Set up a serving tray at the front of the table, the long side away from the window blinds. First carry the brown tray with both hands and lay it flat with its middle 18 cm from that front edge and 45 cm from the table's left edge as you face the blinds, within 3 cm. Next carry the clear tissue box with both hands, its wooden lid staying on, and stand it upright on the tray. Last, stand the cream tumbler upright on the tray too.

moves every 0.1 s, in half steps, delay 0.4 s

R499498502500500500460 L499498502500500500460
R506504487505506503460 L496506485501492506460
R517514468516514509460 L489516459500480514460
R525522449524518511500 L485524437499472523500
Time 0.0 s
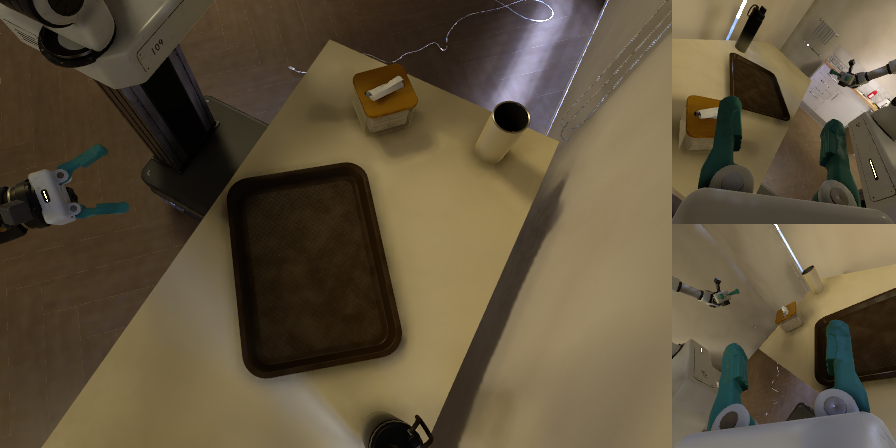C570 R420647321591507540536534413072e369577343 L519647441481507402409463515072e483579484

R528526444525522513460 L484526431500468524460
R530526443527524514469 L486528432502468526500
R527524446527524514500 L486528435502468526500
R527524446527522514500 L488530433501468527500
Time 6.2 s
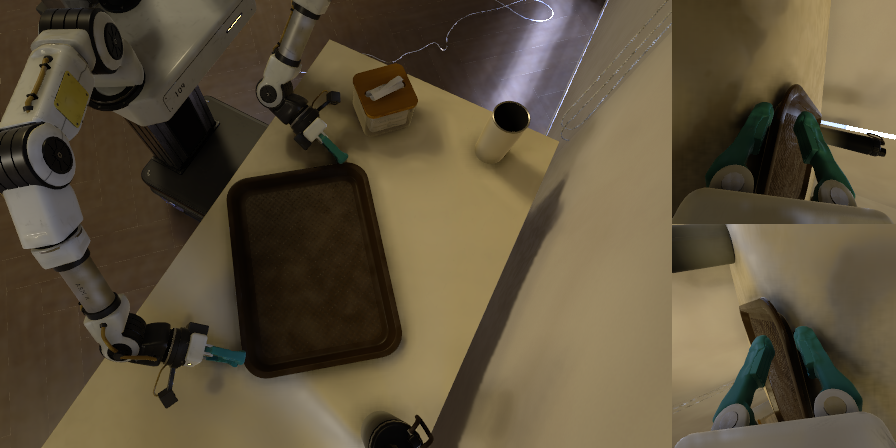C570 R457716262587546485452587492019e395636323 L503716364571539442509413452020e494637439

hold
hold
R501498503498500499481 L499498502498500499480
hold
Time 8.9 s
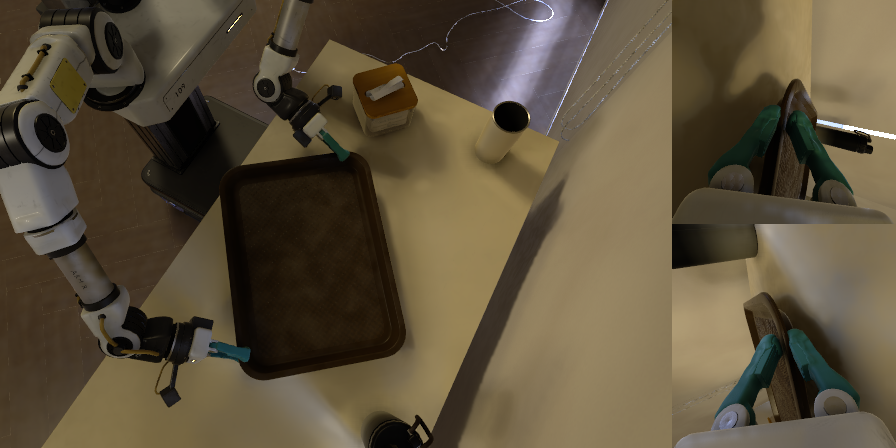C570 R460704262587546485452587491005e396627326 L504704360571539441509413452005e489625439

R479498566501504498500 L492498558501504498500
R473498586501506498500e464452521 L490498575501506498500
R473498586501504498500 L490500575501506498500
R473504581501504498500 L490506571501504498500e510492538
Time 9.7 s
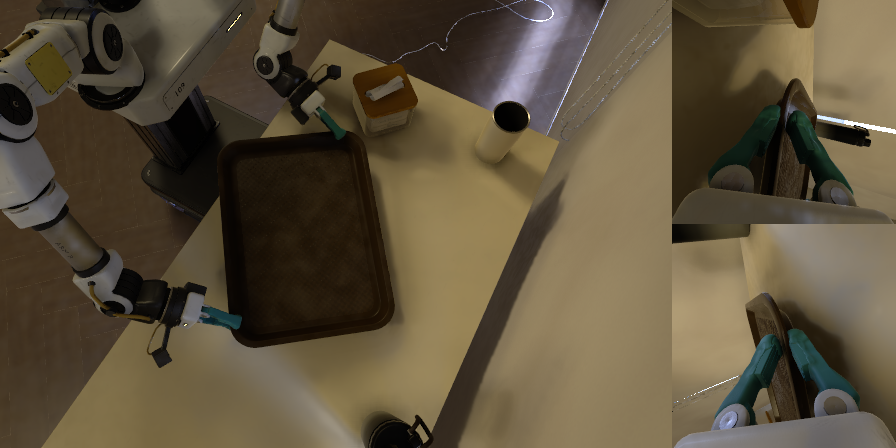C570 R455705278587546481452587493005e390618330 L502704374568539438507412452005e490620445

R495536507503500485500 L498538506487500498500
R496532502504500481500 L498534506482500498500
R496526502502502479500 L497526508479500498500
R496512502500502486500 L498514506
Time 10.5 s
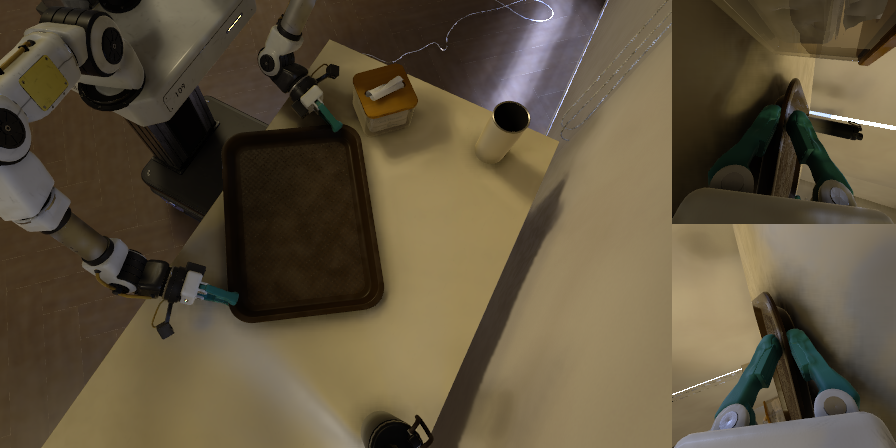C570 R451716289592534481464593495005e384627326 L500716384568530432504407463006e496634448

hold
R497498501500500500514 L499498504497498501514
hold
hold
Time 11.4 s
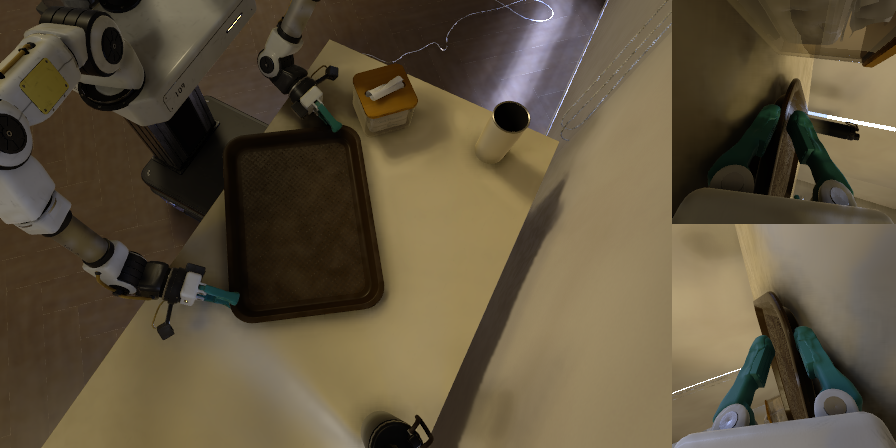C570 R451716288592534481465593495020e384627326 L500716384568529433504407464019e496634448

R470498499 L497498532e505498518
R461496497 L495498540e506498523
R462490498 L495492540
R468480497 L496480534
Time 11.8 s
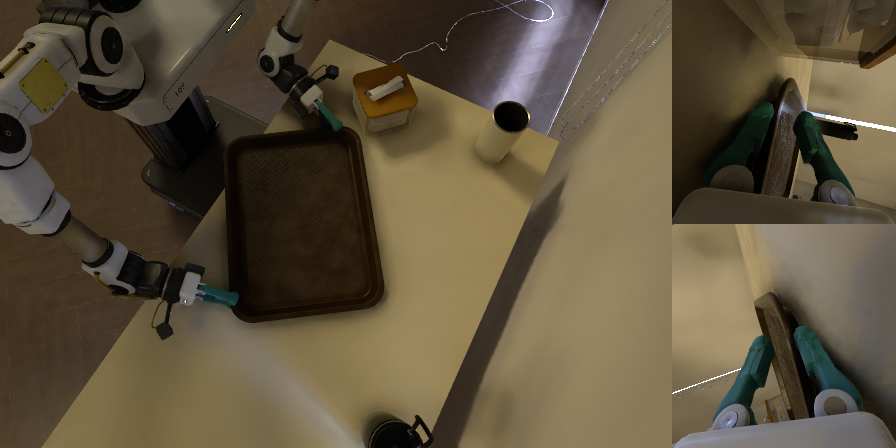C570 R449716288592534481465593496020e383627326 L501716385568529433504407464019e496634448

R477460499 L497460525
R484436501e492452526 L498438518
R509432518502496501516 L494444515503506495516
R545450548504488505500 L490476518511516488500
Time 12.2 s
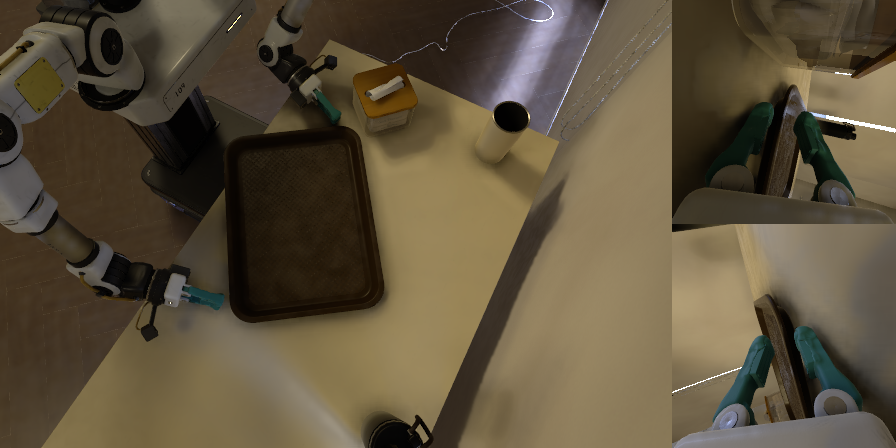C570 R442714287592534481464593496020e380625327 L500714392568529433504407464020e497632453

R577472572506480509500 L489508519514524483500
R589480583508478510500 L493518522518528481500
R588484584508476510500 L496516527518528481500
R588486584508476510500e541478514 L500510532519528479500
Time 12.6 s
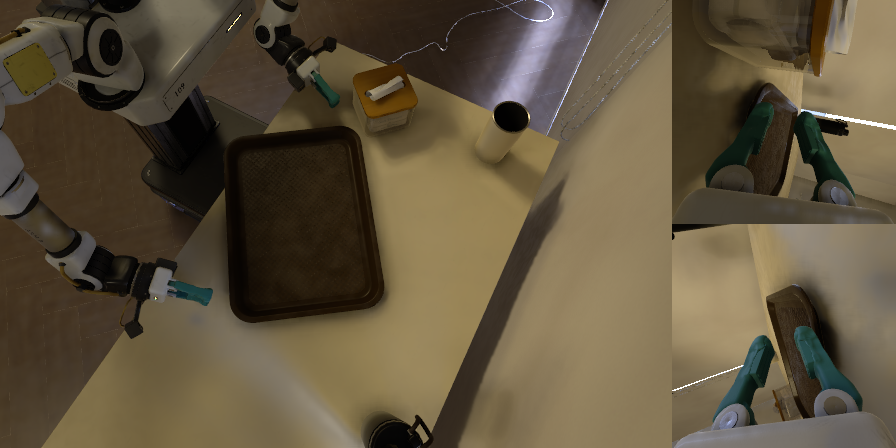C570 R444703291592536484463593496020e381615333 L498705396566529431500408461028e493621456

R586488583508476510500 L505508535518528481500
R588490584510478510500 L511506537518528481500e492480519
R586494583509478511500 L516504537518528481500
R585498585508478510500 L519500540519528479500
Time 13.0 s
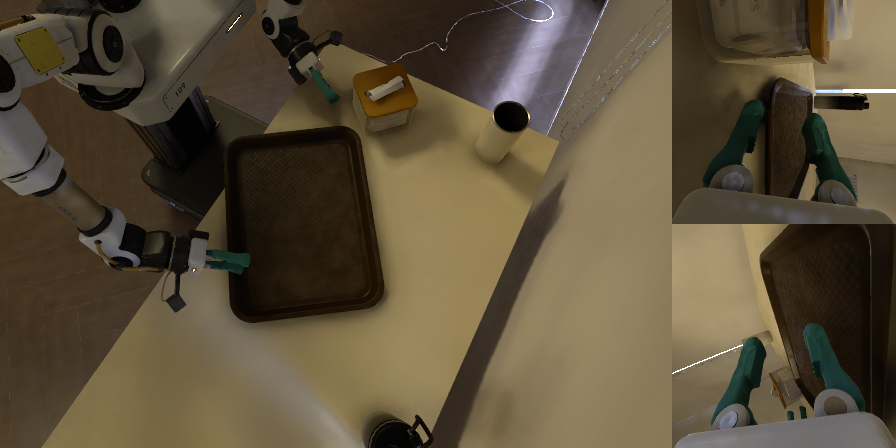C570 R461701307590543500457590494036e390609336 L498709400556530423479415452036e492619456

R583500584508478510500 L522498542519526479500
R583500584508478510500 L525498541518526481500
R584502582508478510500 L527496538518528481500
R584504582508478510500 L530494538518528481500
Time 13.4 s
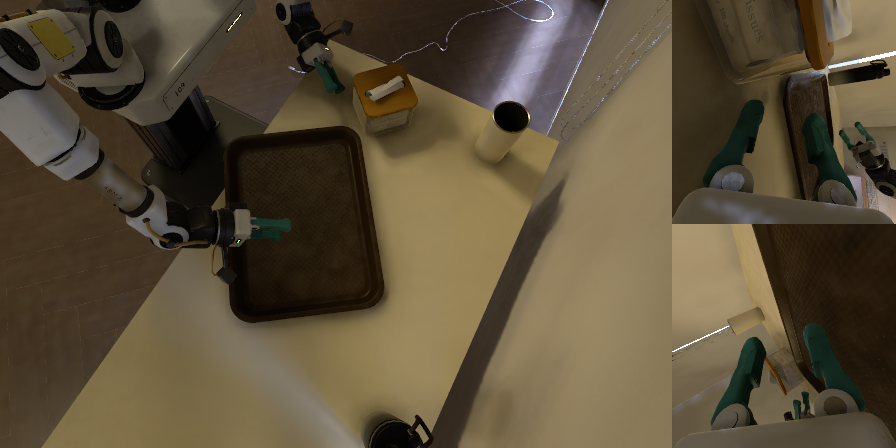C570 R479700323586549517452587493036e400608338 L500710408544534417458425448036e490615459

R586504583508478510500e562524509 L530492535518528481500
R584504582508478510500 L529492532518526481500
R583506581508478510500 L528490526519528479500
R583506581508478510500 L527490521519528479500
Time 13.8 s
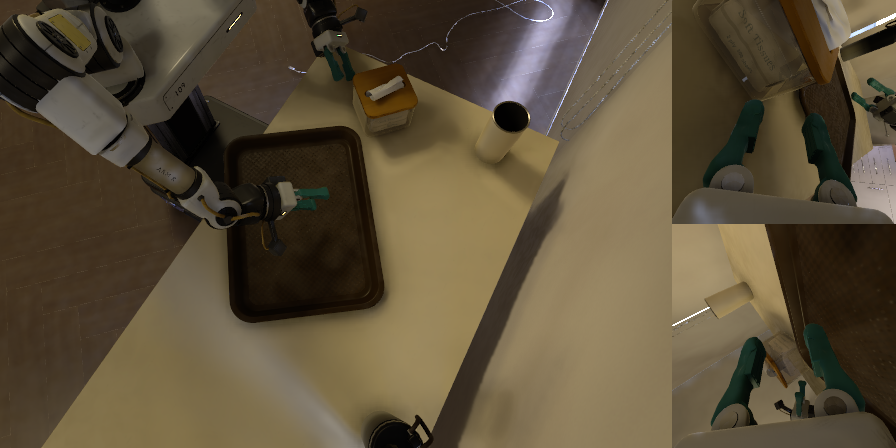C570 R496701340578553532447584490036e412610340 L506709415533539414439439449036e486610462

R583508581508478510500 L526490515519528479500
R584506582508478510500 L524490511518526481500
R583506581508478510500 L521490505518526481500
R583504581509478508500 L518490498518528481500
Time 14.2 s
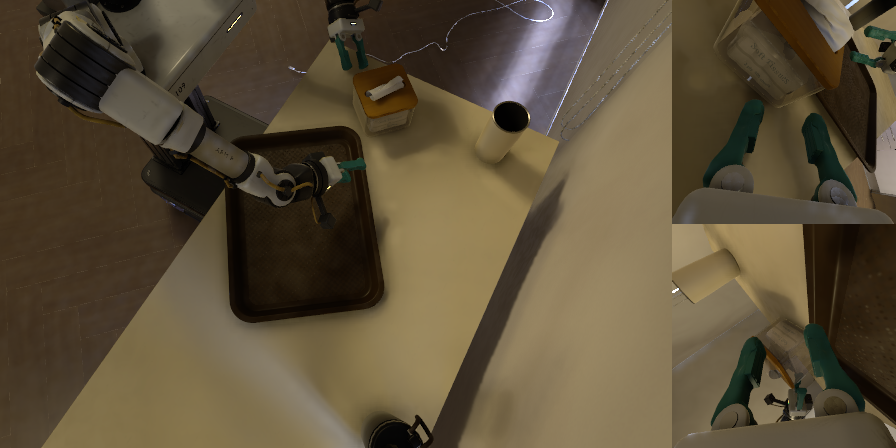C570 R513702356568556547443581486036e426615344 L512708421523546414423455455036e483607462

R564504563507484507500 L515492496516522484500
R533502533502492504500
hold
hold
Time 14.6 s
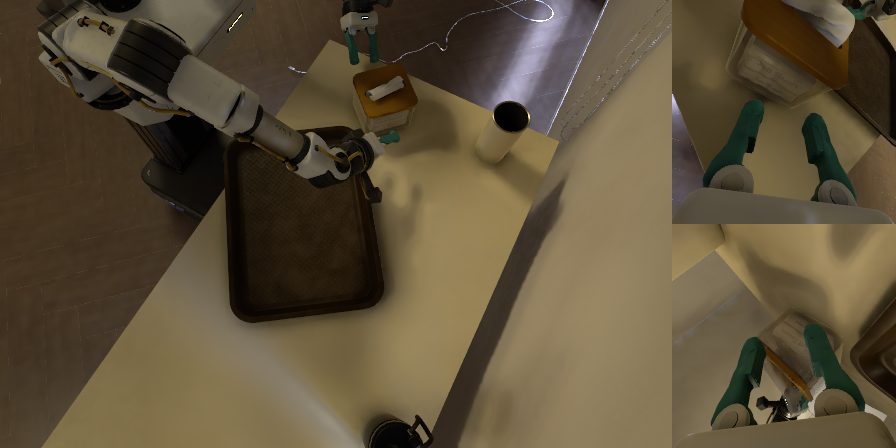C570 R530704373556557560440578481036e441624354 L516706422514554417410471466036e481604460

hold
hold
hold
L497498498
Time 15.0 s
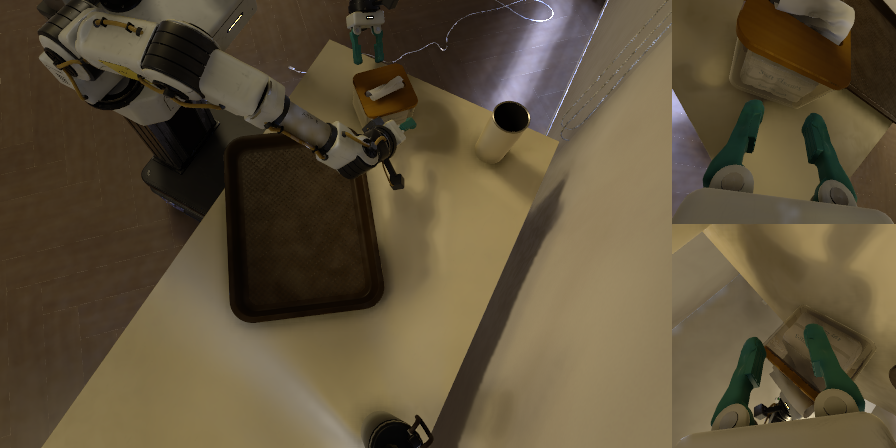C570 R534705377552558563439577480036e445628357 L517706422512557419408476470036e480604460

R497498498
hold
hold
hold
R495520507 L501518491501502498500
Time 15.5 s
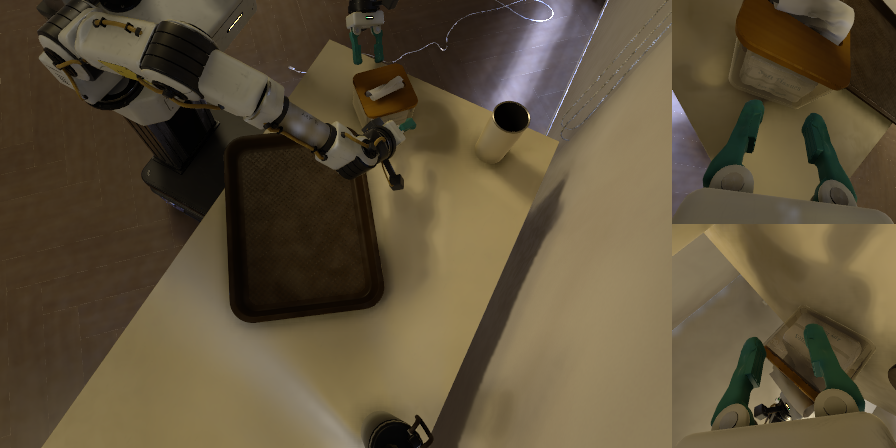C570 R534705377552558563439577480036e445628357 L517706422512557419408476469036e480604460

R491538516 L504536483
R489540526e504522491 L506540473
R490526529e500512493 L508526471
R487512530e499502497 L506512470
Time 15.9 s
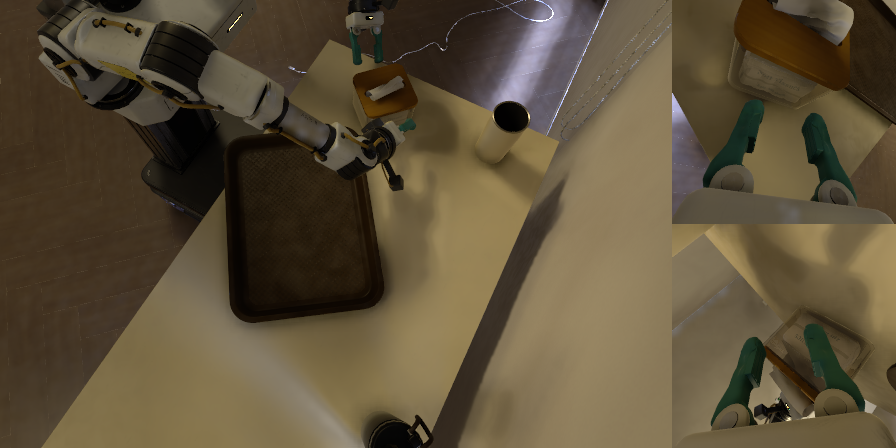C570 R534706377553558563439577480036e445628357 L517707421512557419408476470036e481604459

R487504525 L505502475
R492498519 L502498482
R494498513 L502498487
R496494509 L501494491
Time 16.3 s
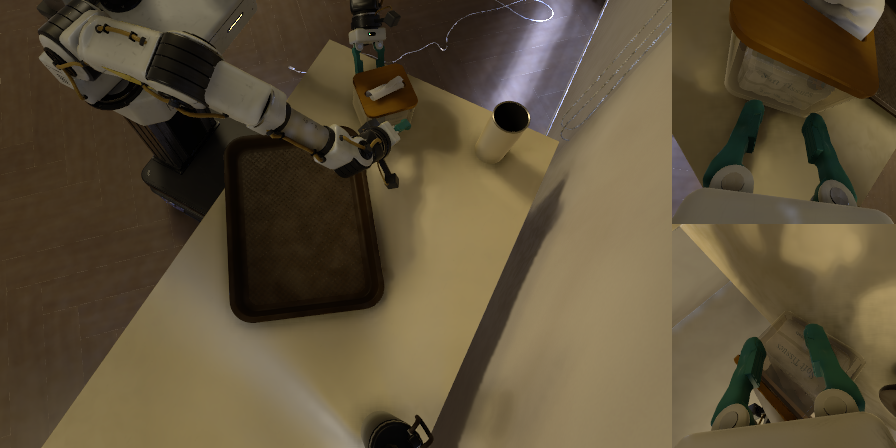C570 R532712382553558563439577480036e445631355 L519713416511557419408476470036e485610457

R496488509 L501486491
R496474509 L500474493
R493460510 L500460493
R493454510 L500454493
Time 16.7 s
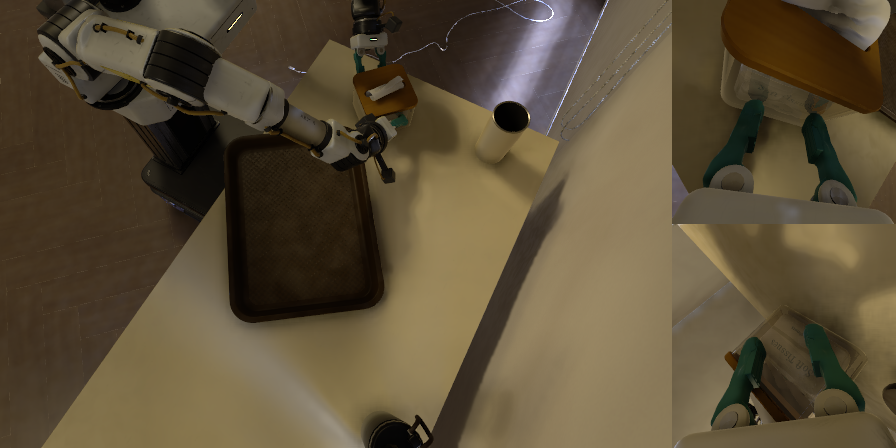C570 R532712384553558562439577480036e445630356 L520713414511558419408476470036e485610456

R495456511 L500454493
R496470509 L500468493
hold
R496496509
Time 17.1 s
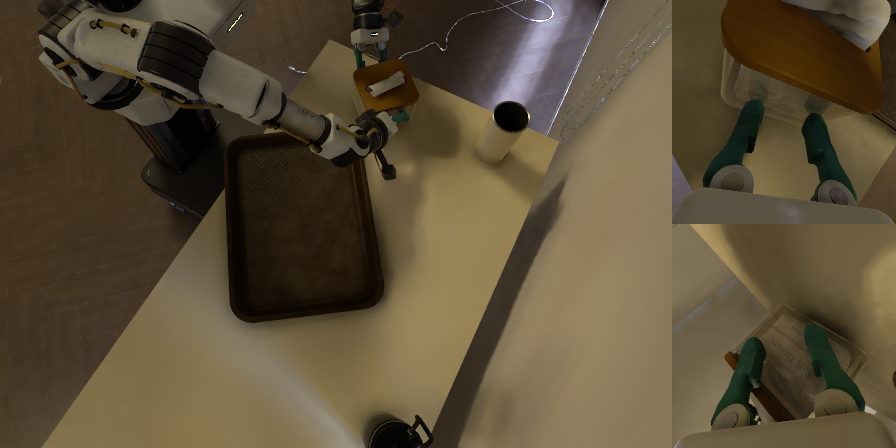C570 R531706384553558562439577480036e443625357 L520707414511558419408476470036e481605456

hold
hold
hold
R484496489503498499500 L488494472
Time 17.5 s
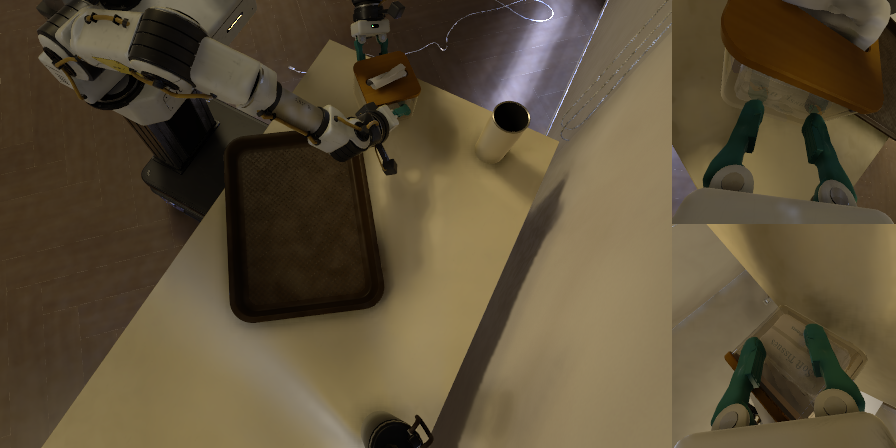C570 R532702384553558562439577480036e443623357 L520703414511558419408476470036e479603457

R469494464503500499500 L476492447498502499500
R453494434503502499500 L463492419498504499500
R444496418502504501500 L455494403500506500500
R439498412502504501500e461490461 L449496397499508502500
R439498412502504501500 L449496397
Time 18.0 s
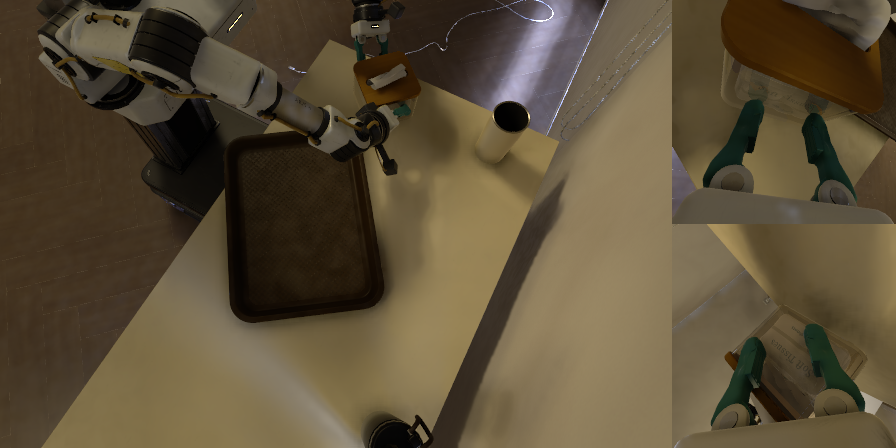C570 R530702381554558562439577481036e441622356 L519703411511558419408476470036e477602455

R441498413503504499500 L449498397498506499500
R441500413501504498500 L449498397498506499500
R442500414503504499500 L450498400498506499500
R442500414502506501500 L450496400500506500500
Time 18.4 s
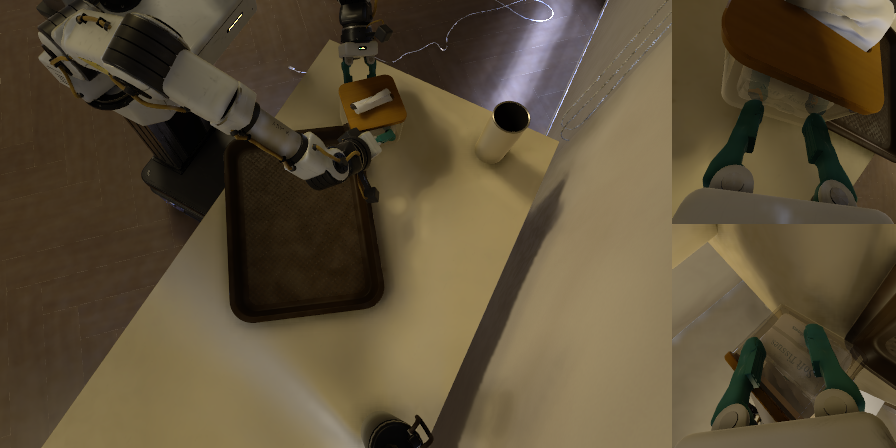C570 R520702364556558560438577483036e434619349 L510703394507558419406476474036e475602449

R441500413502506501500 L449496397500506500500
R442500414500506500500 L451496398498506499500e496518461
R442500414503504499500 L451496398497506501500
R442500414503504499500e472522466 L451496398497506501500
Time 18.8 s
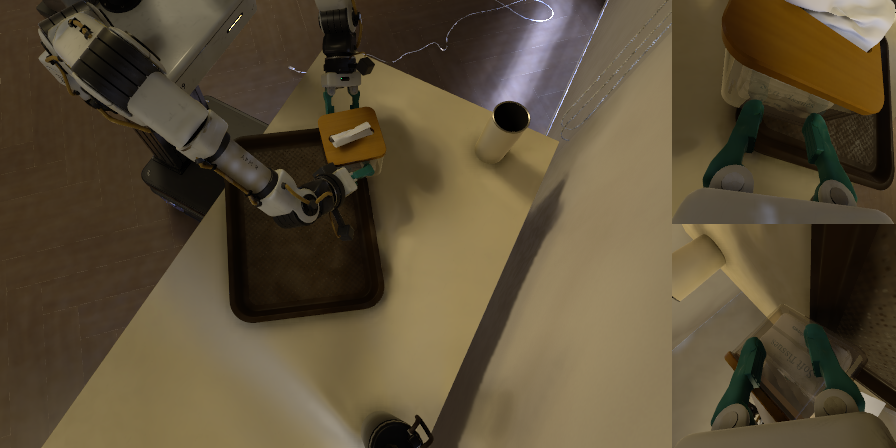C570 R511702347558557558438577485036e429619344 L501703378505558418405476478036e473603443

R440500410502504501500e469526467 L448498396497506501500
R442502412500506500500 L448498396498506499500
R448510423503506499500 L454506408500506500500
R458518437503504499500 L463514424
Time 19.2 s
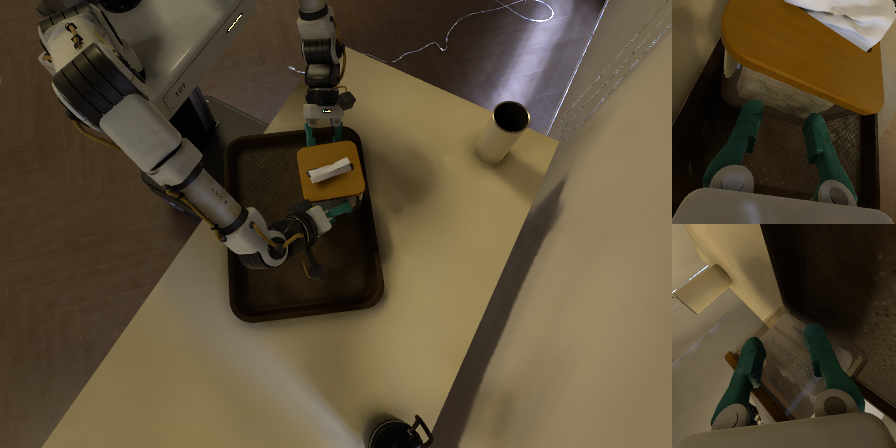C570 R500702328561558555437577488036e424620339 L492703359501558419404476482036e471605436

R472528464 L476526447497502501500
R484534481500502500500 L485532465497502501500
R492534497 L494530481
R497526505 L496522488
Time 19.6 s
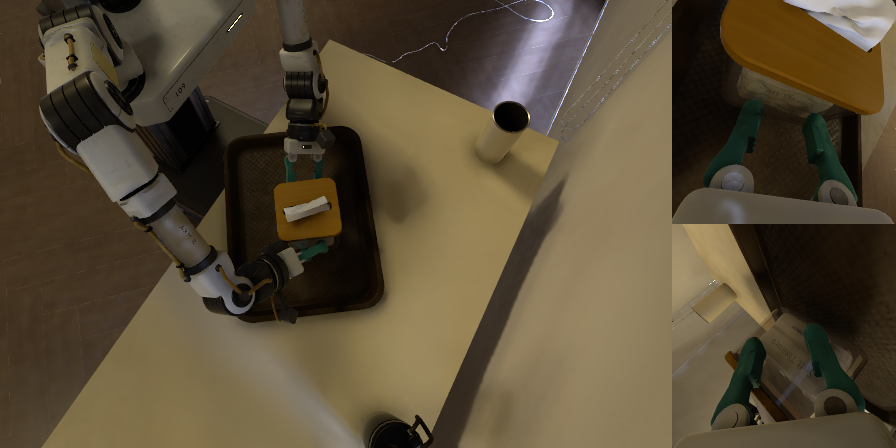C570 R487704307563558552437577491036e418628331 L481705338497558419404477487036e469613424

R498514511 L497512493
R499504512
hold
hold
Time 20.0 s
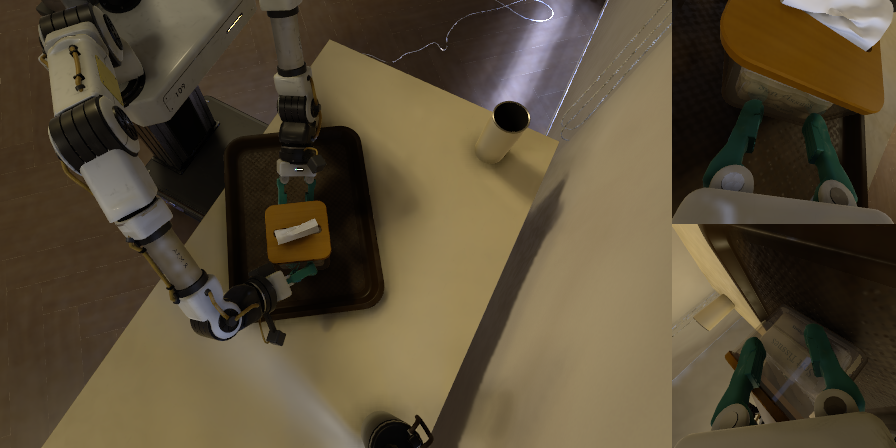C570 R485710301564558551437577492036e418634329 L479712333496558419404476488036e469618420

R503500499 L499500504
R503500488 L499498516
R505492475 L496492531
R503478468 L495478540
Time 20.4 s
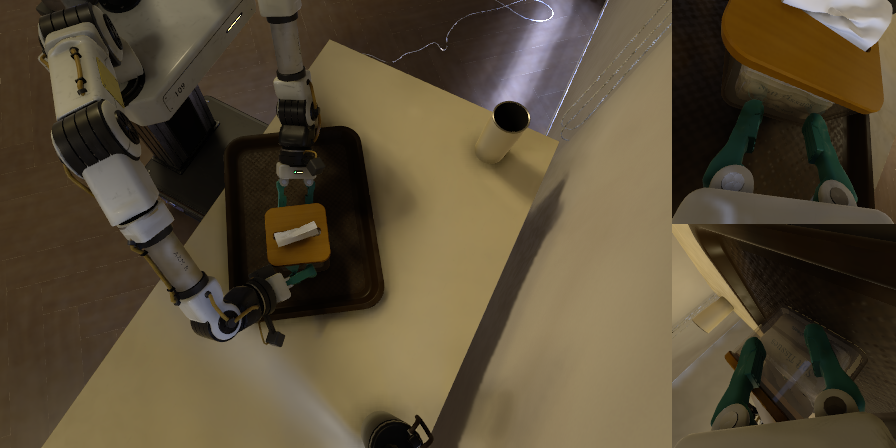C570 R484711301564558551437577492036e418634329 L478712333496558418404476488036e469619419

R503456468 L495456540
R499438470500500500500 L504440537500498500508
R481434482 L540444534499494497500
R461440493 L578458534500488493500
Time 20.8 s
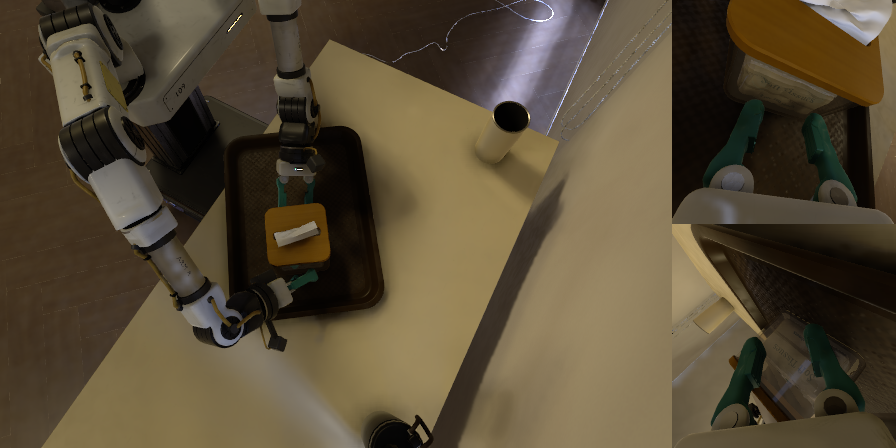C570 R485711298563557552437577492036e418639328 L478712336496558418404476488036e468615421

R448446498 L603466537501482491500e521486536
R447448500 L608466537501480491500
R447448500e466458503 L608466540501480491500
R450448499 L605466541501482491500
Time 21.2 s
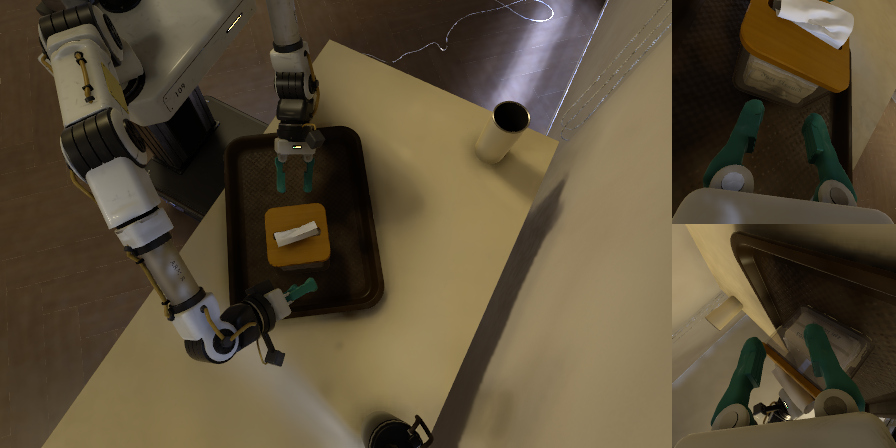C570 R483700292563557552437577492036e417634329 L482702343499557418404477485044e467607429

R449450497 L604466542501480491500
R450448492 L606466544500480490500
R451446491 L606466544500480490500
R455448491 L604466542500480490500
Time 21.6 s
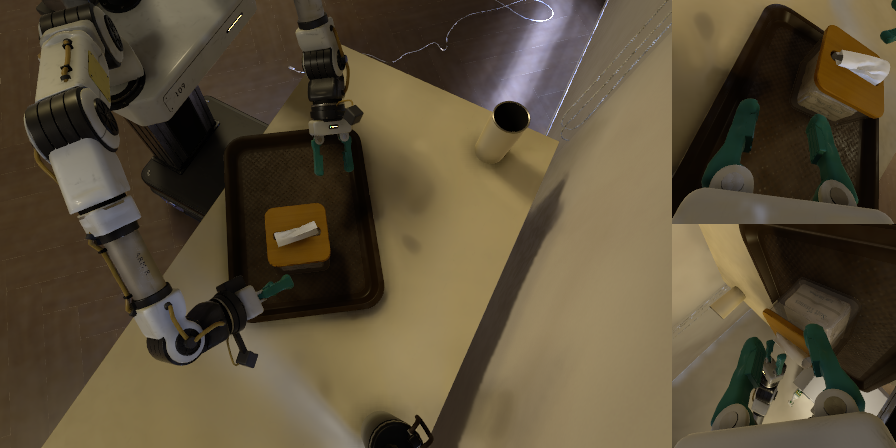C570 R473690292564557551437577492036e410624330 L503696350513558420405483473044e470605435

R472466495 L605468541501480491500
L607468539501480491500
R499496502 L608470537501482491500
L609470536498484492500
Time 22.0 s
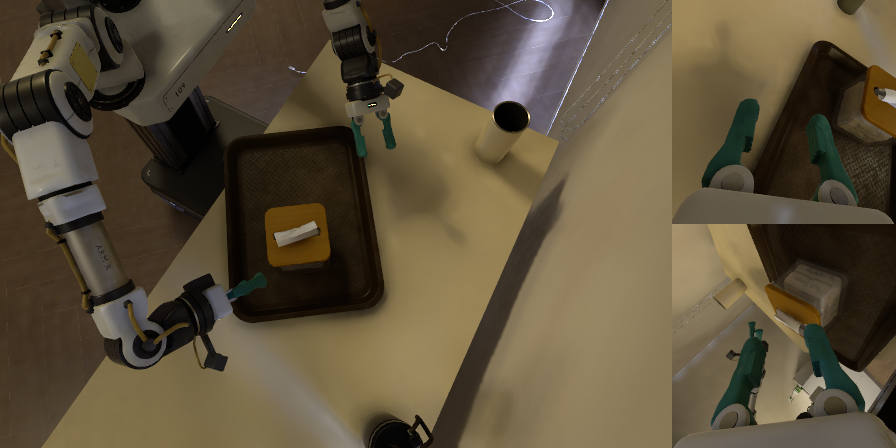C570 R463680289564557552437577492036e406618332 L524689358527557422409489460044e473604440

L607472535500484493500
R498498503 L608470533500484493500
L608472530500484493500
L604474528500486493500
